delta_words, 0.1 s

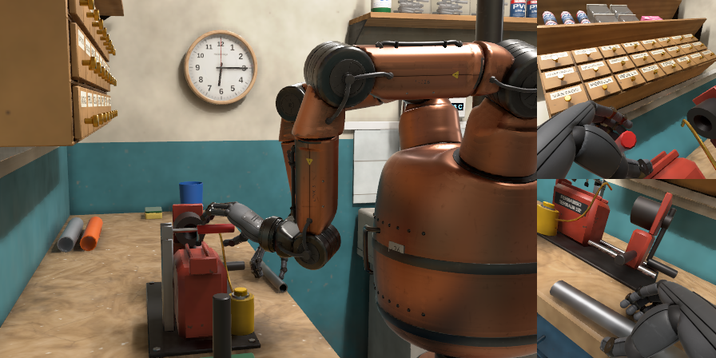R 5 423 1403, -2 85 -52, -94 -19 -27, 43, tips 13 11 104, 18 67 106, 3 68 105, -10 69 102. L -96 243 1102, -68 48 55, 56 83 -4, 45, tips 12 -11 104, 18 -69 105, 3 -69 105, -10 -70 102. Camera 1301, 0 13 99, 100 0 0

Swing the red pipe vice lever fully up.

R down 2 open 1t500500500i500500500m500500500r500500500 L down 1 tipaway 0 open 1t500500500i500500500m500500500r500501500
